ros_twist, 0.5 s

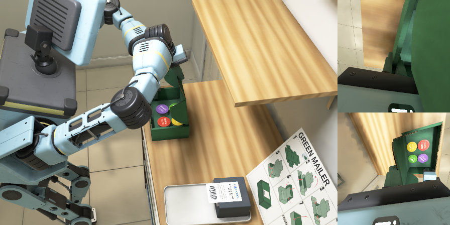R 566 17 279, 41 -2 -91, -91 5 -42, 0. L 488 175 39, 6 0 -100, -5 -100 -1, 9. Base. Camera 325 -985 1188, 13 67 -73, 98 -18 1

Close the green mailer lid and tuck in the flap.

right_twist: {linear: {x: -0.072, y: 0.003, z: -0.043}, angular: {x: 0.00, y: -0.14, z: 0.01}}
right_gripper: {position: 0.000}
left_twist: {linear: {x: 0.000, y: 0.000, z: 0.000}, angular: {x: 0.00, y: 0.00, z: 0.00}}
left_gripper: {position: 0.000}
cmd_vel: {linear: {x: 0.000, y: 0.000}, angular: {z: 0.000}}
